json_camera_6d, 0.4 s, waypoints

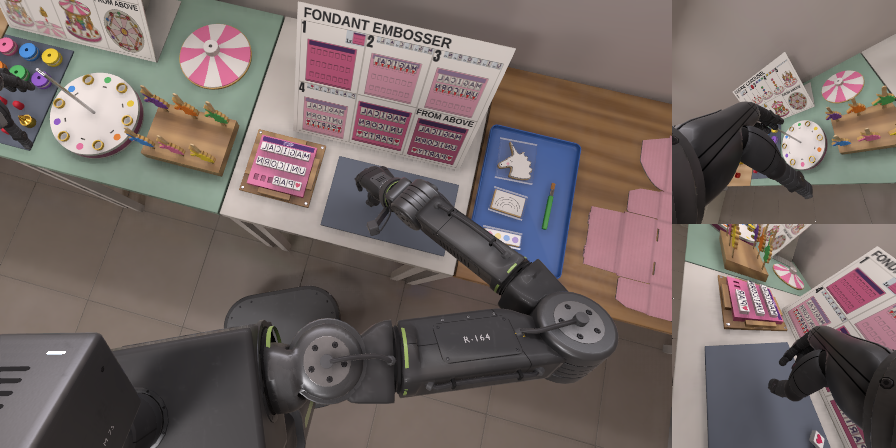R 64 -65 856, -10 25 96, -51 -85 17, 13, tips 13 22 104, 13 57 105, 6 37 62, -8 34 55, -18 33 50. L -491 -174 612, 1 20 98, 17 97 -20, 81, tips 13 10 103, 18 -89 104, 3 -90 105, -11 -90 102, -24 -88 86. Base. Camera 909, -1 -20 -98
{"right": {"position": [0.064, -0.065, 0.856], "rotation": [-0.857, 0.469, -0.214, -0.505, -0.846, 0.170], "gripper": 0.013, "thumb": [0.013, 0.022, 0.104], "index": [0.013, 0.057, 0.105], "middle": [0.006, 0.037, 0.062], "ring": [-0.008, 0.034, 0.055], "little": [-0.018, 0.033, 0.050]}, "left": {"position": [-0.491, -0.174, 0.612], "rotation": [0.986, -0.167, 0.019, 0.168, 0.966, -0.198], "gripper": 0.081, "thumb": [0.013, 0.010, 0.103], "index": [0.018, -0.089, 0.104], "middle": [0.003, -0.090, 0.105], "ring": [-0.011, -0.090, 0.102], "little": [-0.024, -0.088, 0.086]}, "base": [0.000, 0.000, 0.000]}

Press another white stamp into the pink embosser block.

{"right": {"position": [0.195, -0.033, 0.859], "rotation": [-0.509, 0.840, -0.190, -0.861, -0.496, 0.111], "gripper": 0.012, "thumb": [0.013, 0.021, 0.104], "index": [0.013, 0.057, 0.105], "middle": [0.006, 0.037, 0.062], "ring": [-0.008, 0.034, 0.055], "little": [-0.017, 0.033, 0.050]}, "left": {"position": [-0.491, -0.174, 0.612], "rotation": [0.986, -0.167, 0.019, 0.168, 0.966, -0.198], "gripper": 0.081, "thumb": [0.013, 0.010, 0.103], "index": [0.018, -0.089, 0.104], "middle": [0.003, -0.090, 0.105], "ring": [-0.011, -0.090, 0.102], "little": [-0.024, -0.088, 0.086]}, "base": [0.000, 0.000, 0.000]}
